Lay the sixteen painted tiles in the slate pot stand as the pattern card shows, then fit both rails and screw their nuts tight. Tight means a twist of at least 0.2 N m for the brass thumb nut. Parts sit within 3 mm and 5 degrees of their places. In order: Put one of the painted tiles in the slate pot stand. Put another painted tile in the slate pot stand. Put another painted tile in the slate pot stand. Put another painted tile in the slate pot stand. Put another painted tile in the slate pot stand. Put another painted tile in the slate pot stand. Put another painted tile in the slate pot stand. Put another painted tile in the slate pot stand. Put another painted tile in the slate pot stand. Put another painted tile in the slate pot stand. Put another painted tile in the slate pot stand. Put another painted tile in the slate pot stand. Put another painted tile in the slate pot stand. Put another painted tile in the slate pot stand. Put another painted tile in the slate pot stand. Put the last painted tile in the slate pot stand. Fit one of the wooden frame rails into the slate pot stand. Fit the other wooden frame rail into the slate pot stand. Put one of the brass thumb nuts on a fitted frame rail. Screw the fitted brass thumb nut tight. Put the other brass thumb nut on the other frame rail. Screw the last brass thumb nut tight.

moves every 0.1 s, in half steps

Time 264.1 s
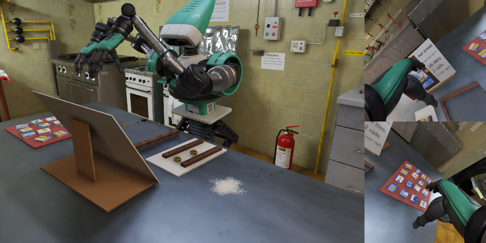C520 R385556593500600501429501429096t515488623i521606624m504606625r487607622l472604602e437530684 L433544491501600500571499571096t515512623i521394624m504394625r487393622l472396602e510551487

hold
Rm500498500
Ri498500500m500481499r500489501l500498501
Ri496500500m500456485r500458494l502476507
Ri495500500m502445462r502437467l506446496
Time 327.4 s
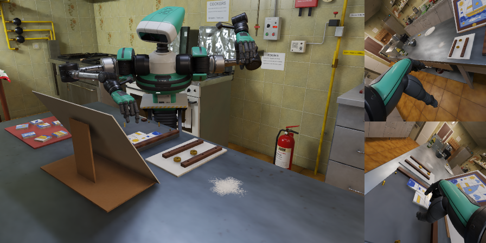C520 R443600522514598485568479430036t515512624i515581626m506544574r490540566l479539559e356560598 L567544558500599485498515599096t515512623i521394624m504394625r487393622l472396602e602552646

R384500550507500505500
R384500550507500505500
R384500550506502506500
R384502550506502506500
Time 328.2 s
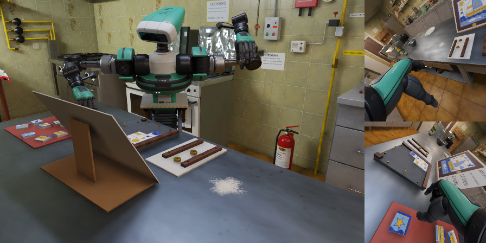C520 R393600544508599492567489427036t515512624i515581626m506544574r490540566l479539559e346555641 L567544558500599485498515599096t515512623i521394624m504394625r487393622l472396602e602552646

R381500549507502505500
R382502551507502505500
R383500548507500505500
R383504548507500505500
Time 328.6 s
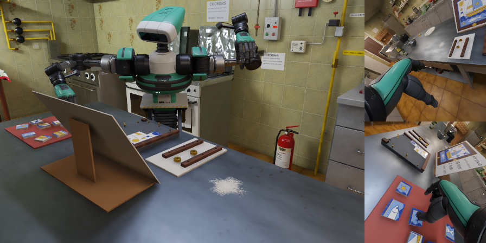C520 R368600554504600497567494426036t515512624i515581626m506544574r490540566l479539559e348555654 L567544558500599485498515599096t515512623i521394624m504394625r487393622l472396602e602552646

R387524548506502506500
R398544542505502504500e506506519
R424546532505500504500e503508510
R453538519
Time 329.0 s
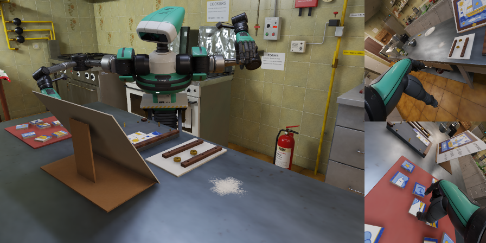C520 R350607562502600499567498426036t515512624i515581626m506544574r490540566l479539559e349556659 L567544558500599485498515599096t515512623i521394624m504394625r487393622l472396602e602552646

R478522510
hold
R500500500
hold
hold
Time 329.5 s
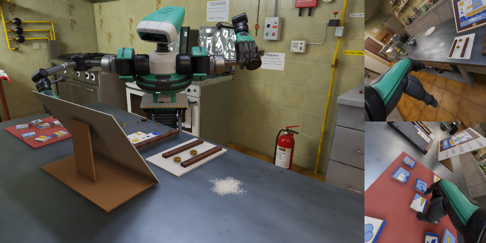C520 R347610563501600500567499426036t515512624i515581626m506544574r490540566l479539559e349556659 L567544558500599485498515599096t515512623i521394624m504394625r487393622l472396602e602552646

R500510500502502499500
R499518503503502501500
R499524503
R500524500
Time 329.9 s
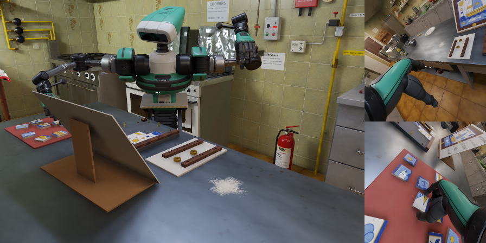C520 R347614563501600501566500425036t515512624i515581626m506544574r490540566l479539559e349556659 L567544558500599485498515599096t515512623i521394624m504394625r487393622l472396602e602552646

R500516500
R500508500
Ri500501500
hold
Rt500503500i500497500
Rt500505500i500495500
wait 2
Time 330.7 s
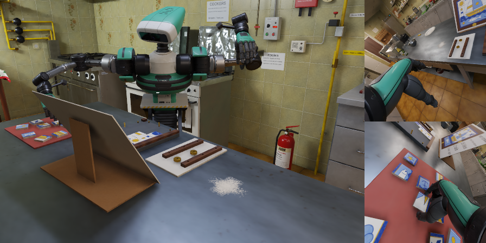C520 R347615563501600501566500425035t515512624i515580626m506544574r490540566l479539559e349556658 L567544558500599485497515599096t515512623i521394624m504394625r487393622l472396602e602552646

Rt500505500i500495500
Ri500495500
Rt500501500i500495500
Ri500494500
hold
Ri501494500
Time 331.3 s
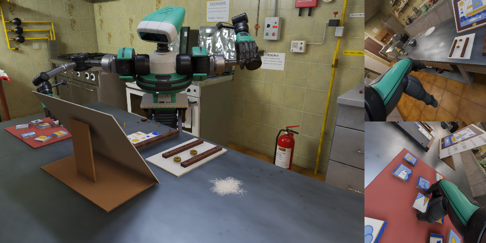C520 R347615563501600500566500425034t515511624i514577626m506544574r490540566l479539559e349556658 L567544558500599485497515599096t515512623i521394624m504394625r487393622l472396602e602552646

Rt500501500i501493499
hold
hold
Rt500505500i500497500
Rt500510500i501492499m500500498r500501498l500500498
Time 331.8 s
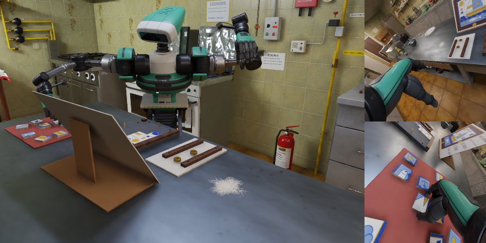C520 R347615563501600501566500425032t515512624i515574625m506544574r490540566l479539559e349556658 L567544558500599485497515599096t515512623i521394624m504394625r487393622l472396602e602552646

Rt500515499i501487498m500500497r500500497l501500497
R498504501m500500497
R498486501t501515498i502486497m500500497r500500497l501501497
R502464499m500500497r500500497
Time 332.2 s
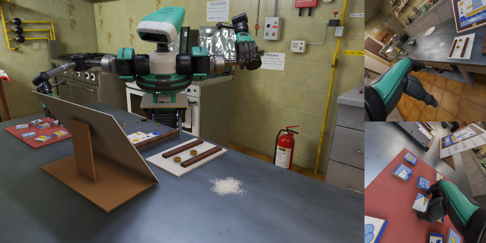C520 R347614563501600501566500425030t515513624i515573625m507544570r490540562l479539556e349556658 L567544558500599485498515599096t515512623i521394624m504394625r487393622l472396602e602552646

R516446491
R535440481m500500497r500500497l500500498
R563450465
R585466451499498498500m500500497r500501497l500500498
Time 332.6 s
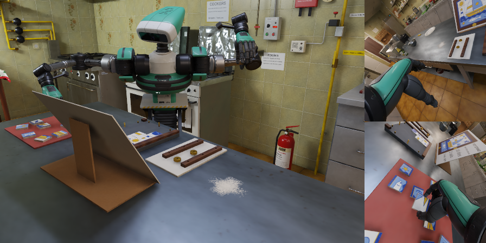C520 R354603559501600501566500425030t515514624i516573625m507544567r490540559l479540554e348554657 L567544558500599485498515599096t515512623i521394624m504394625r487393622l472396602e602552646

R599482443
R604494441500498500500m500500497l500501498
R604498441500496500500
R604500441m500501498r500501499
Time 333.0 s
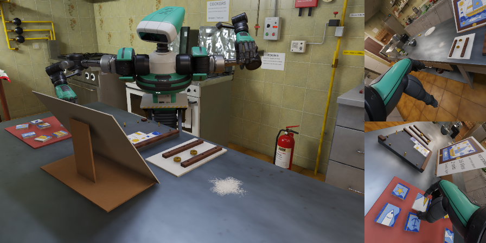C520 R376600547501600501568500426030t515514624i516573625m507544564r490541557l478541552e346554645 L567544558500599485498515599096t515512623i521394624m504394625r487393622l472396602e602552646

R604500441497498499500
R604498441497498499500
R605498442r499501499l500501500
R604498441499498498500
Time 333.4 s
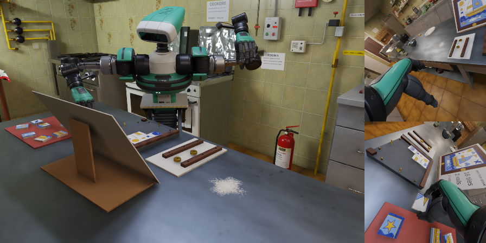C520 R399600534501600501569500427031t515514624i516573625m507545563r490542556l478541551e346557626 L567544558500599485498515599096t515512623i521394624m504394625r487393622l472396602e602552646

R604500441497496499500e520508400
R603500442498496501500e529502400
R597500444
R589506451
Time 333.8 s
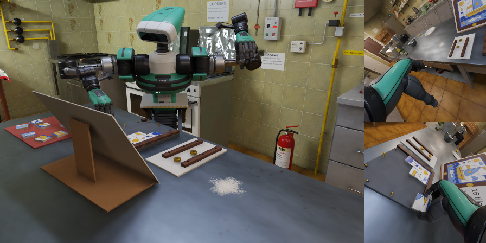C520 R422601522500600501570500429031t515514624i516573625m507545563r490542556l478542551e352558604 L567544558500599485498515599096t515512623i521394624m504394625r487393622l472396602e602552646

R566518462497498499500
R539526476
R515520490
R504508498
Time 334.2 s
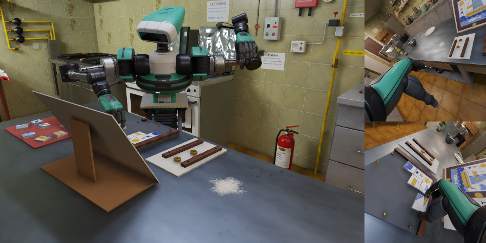C520 R432605516501600500571500430031t515514624i516573625m507545563r490542556l478542551e358560595 L567544558500599485498515599096t515512623i521394624m504394625r487393622l472396602e602552646

R498500501t502514498r500501500
hold
hold
R501512497501502502500
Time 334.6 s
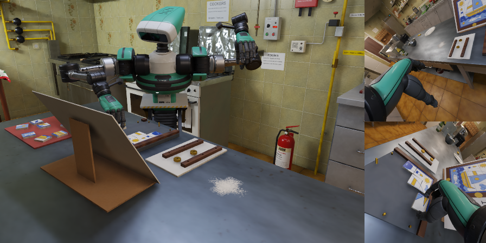C520 R432605516501600499571499430031t516513624i516573625m507545563r490543556l478542551e358560595 L567544558500599485498515599096t515512623i521394624m504394625r487393622l472396602e602552646

R503524496
R503528496501502502500
R499524498
R496518497
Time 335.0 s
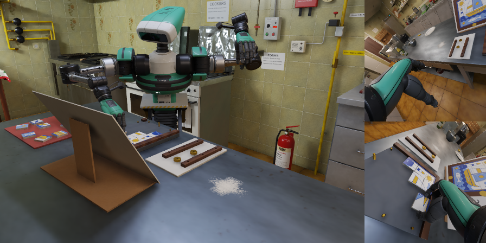C520 R432610515499600500570501429031t516513624i516573625m507545563r490543556l478542551e358562594 L567544558500599485497515599096t515512623i521394624m504394625r487393622l472396602e602552646

R495510496
R496504497
hold
hold
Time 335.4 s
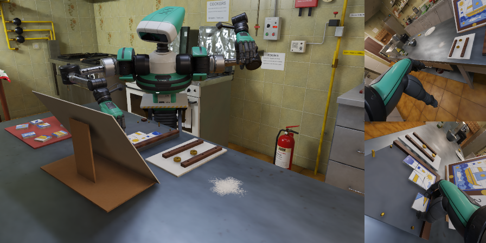C520 R432612515499600500570500429031t516513624i516573625m507545563r490543556l478542551e358562594 L567544558500599485498515599096t515512623i521394624m504394625r487393622l472396602e602552646

hold
R499500498499500498500t500507499i500494499
R502500499496500497500t499500500i499500500
R500498500492500493500t500499500i500501500
R499494503489498488500t500499500i500502500
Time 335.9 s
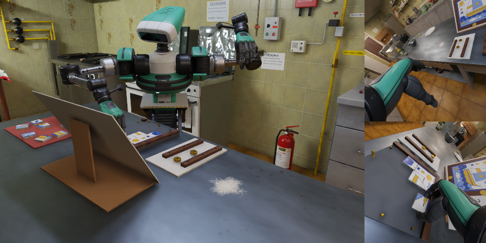C520 R432611515502600497570497429033t516511624i515574625m507545563r490543556l478542551e357562596 L567544558500599485498515599096t515512623i521394624m504394625r487393622l472396602e602552646

R498494505487498484500t500498500i500502500
R502494504484498484500t500497500i500503500
R508496493490500490500t500496500
R515498485t501497500
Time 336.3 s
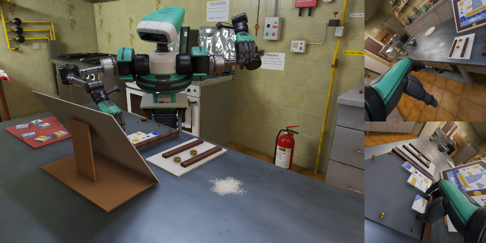C520 R432610514512599488570483430038t516508624i516577625m507545563r490543556l478542551e355563600 L567544558500599485498515599096t515512623i521394624m504394625r487393622l472396602e602552646

R518500479
R516500480e512496480
R511500487
R505500493t500502500
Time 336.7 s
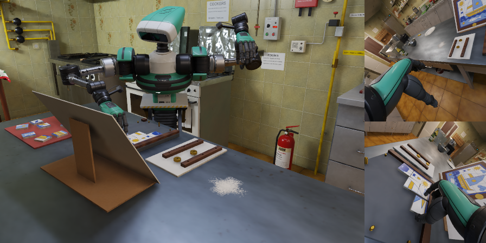C520 R436610510512599488570483430041t517506624i516578625m507545563r490543556l478542551e357563596 L567544558500599485498515599096t515512623i521394624m504394625r487393622l472396602e602552646

R498502501t500502500
R496496505
R496478505
R492460502500502500500t499502500i500503500m500499503r500499502l500499501
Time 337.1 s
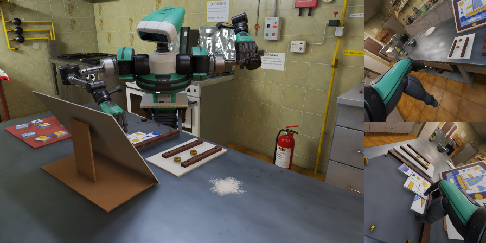C520 R435608511512599488570483430039t517508624i516578625m507545563r490543556l478542551e357563597 L567544558500599485498515599096t515512623i521394624m504394625r487393622l472396602e602552646

R474454503500510500500t499504500m500499507r500500504l501498505
R452458504501518502500i500503500m500498507r500499504l500499503
R422476504504530503500m500500506l501499505
R400492505506540503500t499501500i499501500m500500505r500497504l501499504
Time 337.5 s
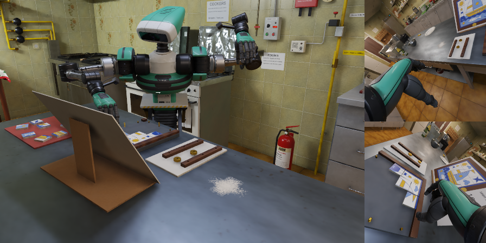C520 R425601511509599488560485421036t516511624i516581625m507543570r490542560l478540555e353560602 L567544558500599485498515599096t515512623i521394624m504394625r487393622l472396602e602552646

R389498506506544503500
R387500505506544503500r500498503l500499502
R384500504506544503500r500500502l500500501
R384500504506546503500m500500501r500500502l500500501
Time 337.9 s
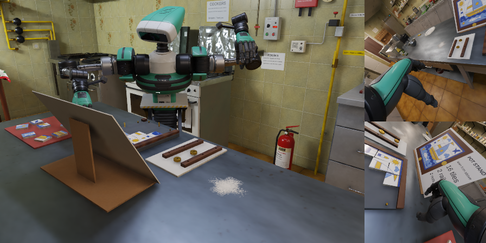C520 R400600512504599490531489405036t515511624i515581625m507543574r490540564l478539559e349559613 L567544558500599485498515599096t515512623i521394624m504394625r487393622l472396602e602552646

R384500504505546502500
R384500504507546501500
R384500504507546501500r500501501
R386502503507544501500
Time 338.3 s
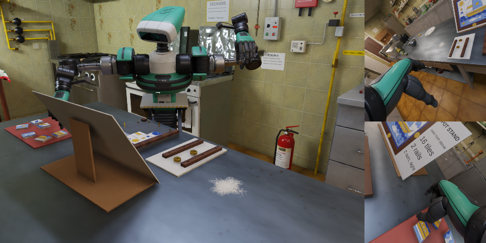C520 R375601513500600494496494400036t515511624i515581625m507543574r490540566l478539560e347558620 L567544558500599485498515599096t515512623i521394624m504394625r487393622l472396602e602552646

R391522505507542501500
R400542505507540501500
R426548502504530500500
R455538502503518501500
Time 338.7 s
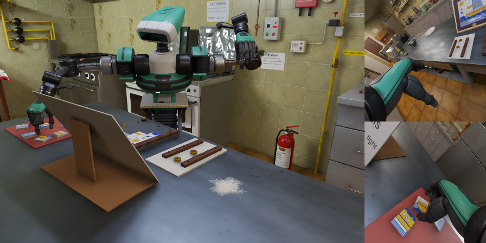C520 R355606514500600499470499404036t515511624i515581625m507543574r490540566l478539560e347558622 L567544558500599485498515599096t515512623i521394624m504394625r487393622l472396602e602552646

R480522502
hold
R500500500
hold
hold
